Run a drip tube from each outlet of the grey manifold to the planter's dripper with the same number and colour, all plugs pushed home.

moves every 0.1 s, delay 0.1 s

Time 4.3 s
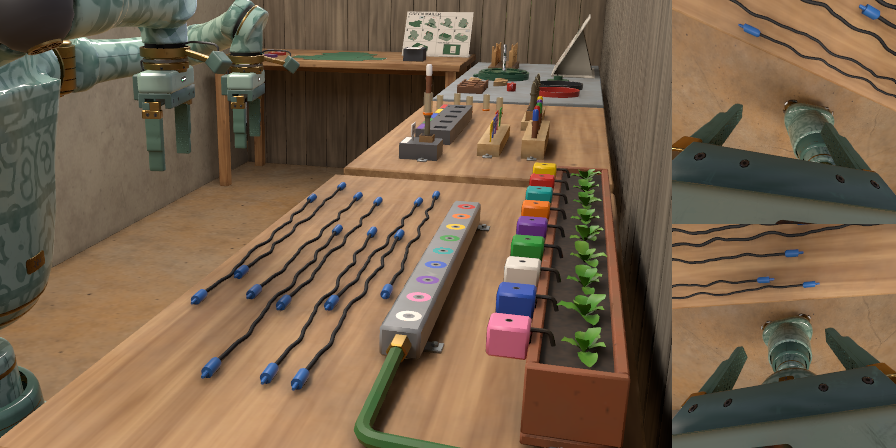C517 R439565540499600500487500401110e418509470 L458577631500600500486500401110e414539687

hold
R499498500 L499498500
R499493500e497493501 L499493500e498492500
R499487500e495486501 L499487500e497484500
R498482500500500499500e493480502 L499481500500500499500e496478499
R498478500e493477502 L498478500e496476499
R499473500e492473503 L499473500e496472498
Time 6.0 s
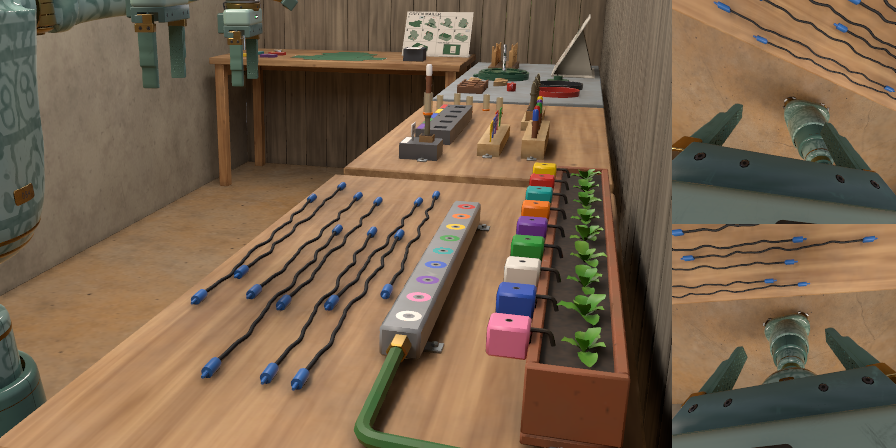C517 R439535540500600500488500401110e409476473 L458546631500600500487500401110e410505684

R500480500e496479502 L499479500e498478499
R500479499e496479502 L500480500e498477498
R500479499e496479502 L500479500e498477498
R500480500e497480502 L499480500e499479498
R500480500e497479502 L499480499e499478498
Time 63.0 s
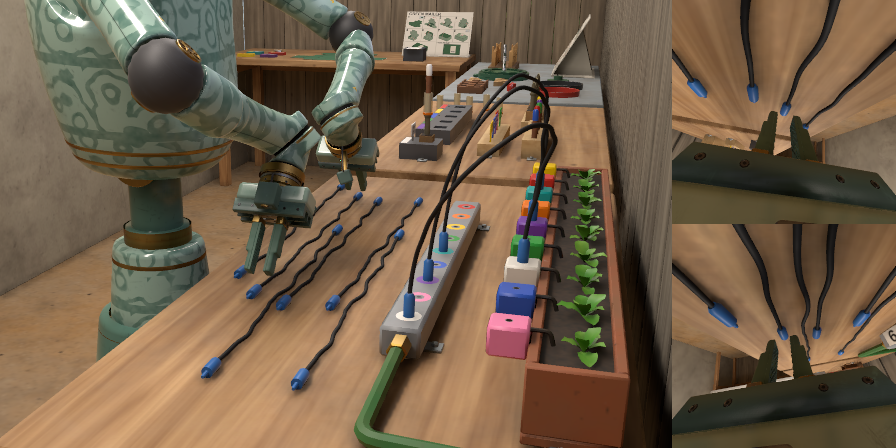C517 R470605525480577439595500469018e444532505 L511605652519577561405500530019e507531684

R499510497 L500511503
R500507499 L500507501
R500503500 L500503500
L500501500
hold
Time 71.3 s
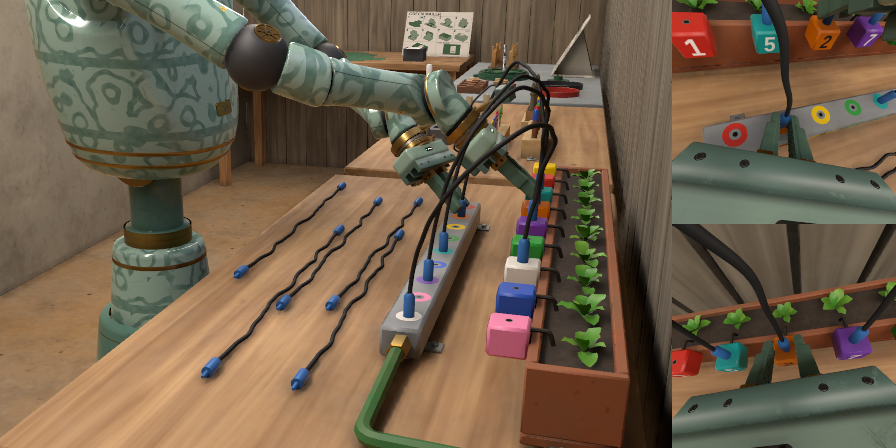C517 R578582558574565483478500402028e471529541 L553597587556565448432500426012e495546682

R494499501 L495496503
R487496504 L490497508
R478492506 L487494513
R467486508 L480490519501501500500
R457482510 L474487523503501500500
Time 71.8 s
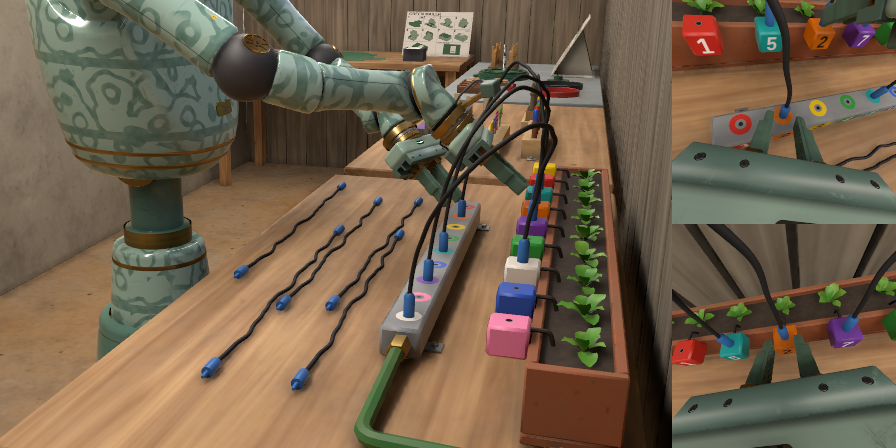C517 R569578560574565483478500402028e465533533 L548593592556564448432500427028e493546689

R452481511e474515474 L474486523505502501500
R451481511e476513478 L477488521508504502500
R455482510499498502500e480510484 L481491520511506504500
R459484509497496506500e485506488 L483493520513508504500
R464487507495494509500e492501491 L485494521514508504500
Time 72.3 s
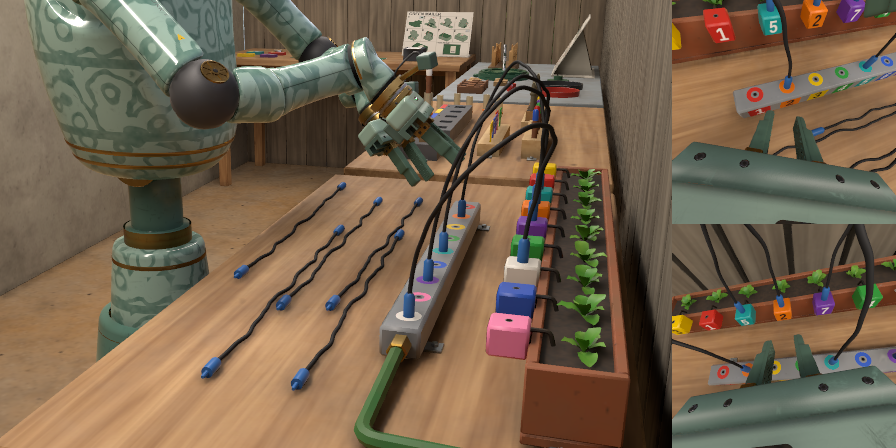C517 R545569565573567484481498402028e454539522 L536587604550574454426508433028e493542700

R467490505493492512500 L485496521514508505500
R468495502492490514500 L485496521514507505500
R469498500492489515500 L485497521514507504500
R469501498492490515500 L486498522514508504500
R468503497492490515500 L486497522514508505500e509486505
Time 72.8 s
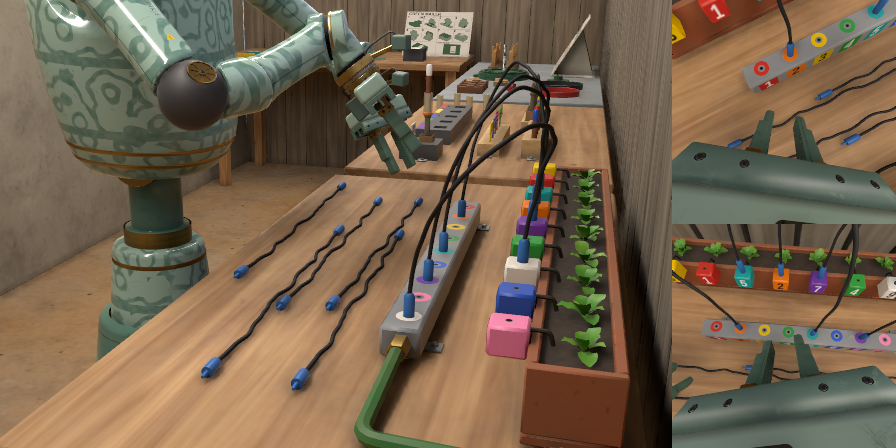C517 R528566566559580486500482402028e451538518 L529585615539586468417518447028e496535705

R469505497492489515500e499494492 L486498522515507505500e509486504
R470506496492489515500 L486498522515507504500
R470506495492489515500 L487499522514508504500
R470507496492489515500 L487499522514508505500
R470508496492490515500 L487500522514507505500
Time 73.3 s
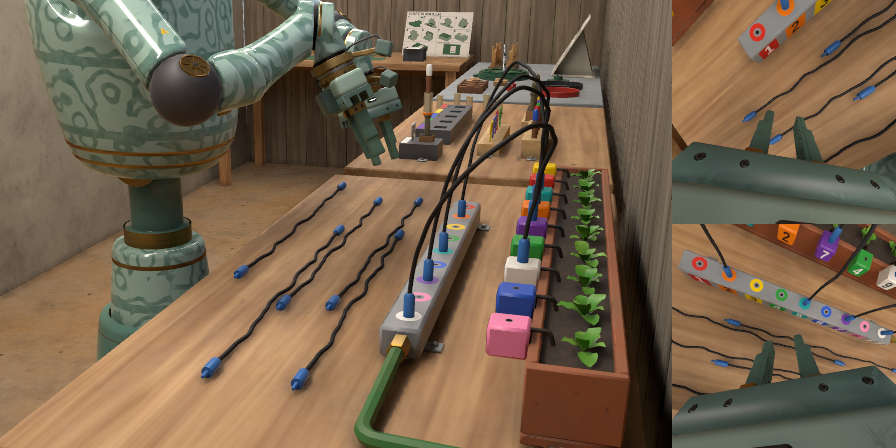C517 R512569564540590484526472408028e450536514 L522585627529595486409523464028e500529707

R471509495492490515497 L487500522514507504497
R471509494492489515500 L487500522514507504500
R472509495492489515500 L487500522514507504500
R472510495492490515500 L487501521514507505500
R472511495492490515497e510482493 L487502521514507505497
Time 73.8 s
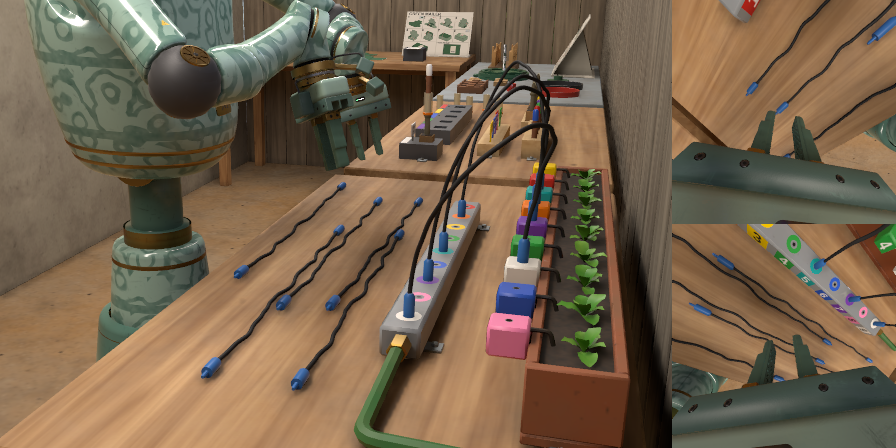C517 R497574561520595476551469420025e451533512 L515585639522597507404523482025e502526707

R473512495492490515500e513480494 L487503521514508504500
R473511494492489515500e513480496 L487503521514508504500
R474512495492489515500e511486500 L487503521514507504500
R474513495492490515497e510489503 L488504521514507504497
R475515495492490515500e511492505 L488506520514507504500
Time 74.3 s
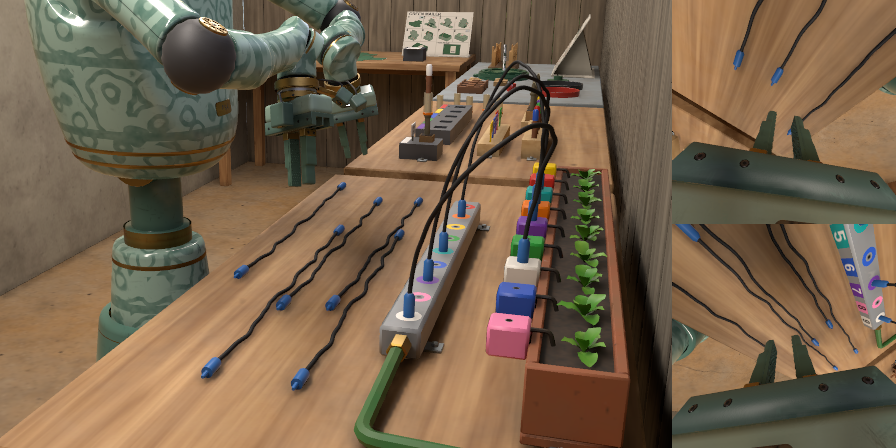C517 R483580559501593464572474436019e457524511 L509587650518594529402518501019e503524706

R476515495492489514500e512491506 L488507520514507504500
R477516495492490514500 L489508519514507504500
R477517496492490514500 L489509519514507504500
R479519496493490514500e509503514 L489512517513507504500
R482521496493490514500e509504515 L490514516513507504500
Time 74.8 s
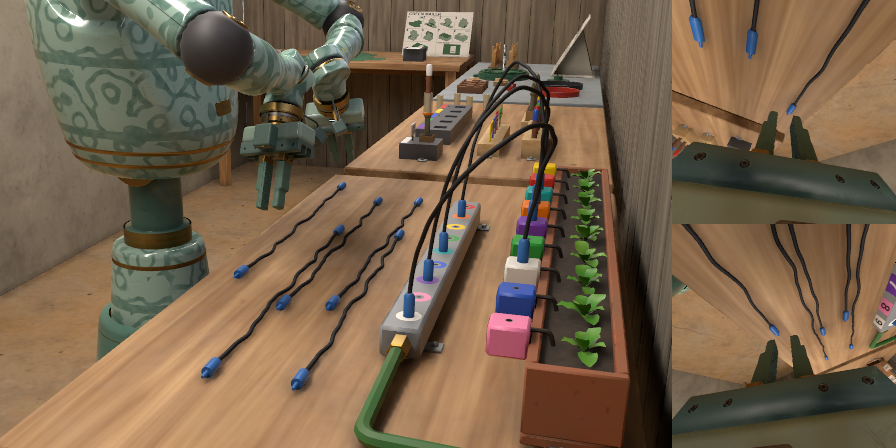C517 R471590556487585449588487455019e462523516 L503592660517585549402509518019e505525703

R487520497493491513500e506509516 L492516512512507504500e504505485
R490519498494492511500 L495515508510506503500e506502483
R494516499496494507500 L498513503507504502500
R497512500498496505500 L499510501505502501500
R499507501
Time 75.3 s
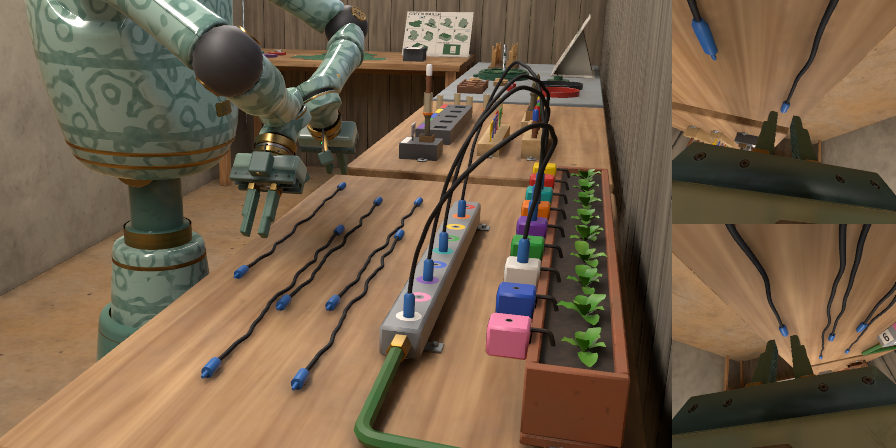C517 R467599555480577440594500467019e463529523 L501599664518577561404501528019e506528695

L499502500
hold
hold
R497502491499500500500 L501502509500500501500
R494506482499499500500 L504506518500501501500
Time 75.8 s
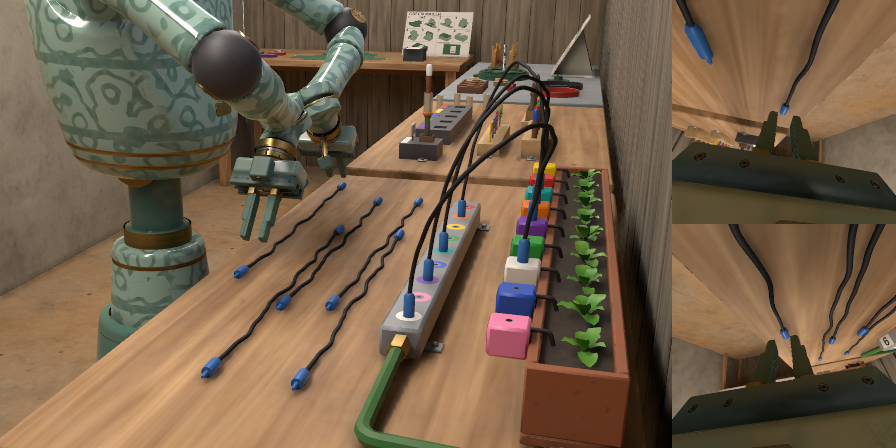C517 R466600554479577439595500468019e462529522 L501600665518577562404500528019e506528696

R492512477 L505512523
R491515477 L505516523500501500500
R494515484 L503516516501501500500
R497514492 L502513508
R499511497e490510501 L501510503
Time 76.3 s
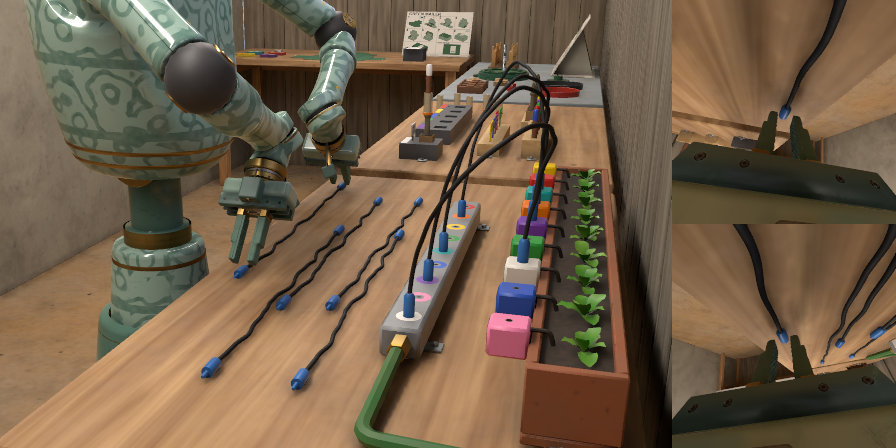C517 R463607545480576439595500468019e454534516 L503607674518576562404499529019e500531704

R500507499 L500507501
L499504500
R499501500
hold
R500500500500499500481 L500500499499500500481
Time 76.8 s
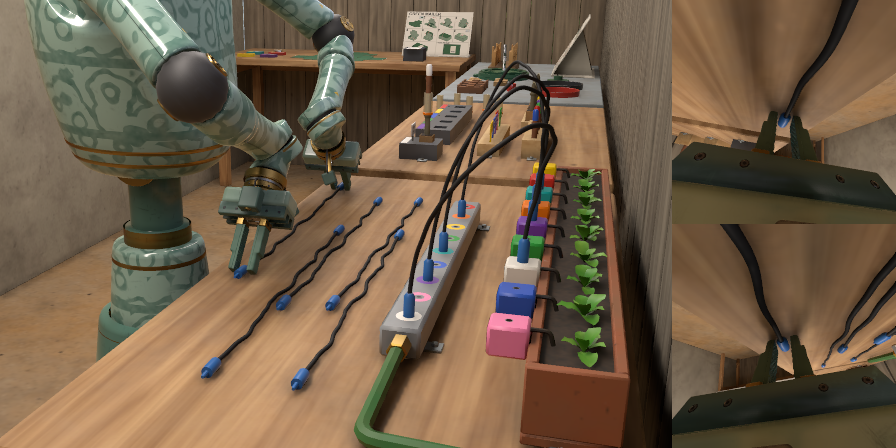C517 R463609545480577439595500468019e452536516 L503609675519576562404500529019e500532704

hold
hold
L499500500
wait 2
R501489501501501498500 L500489499498499500500
R503478502504503496500 L502477497495498499500
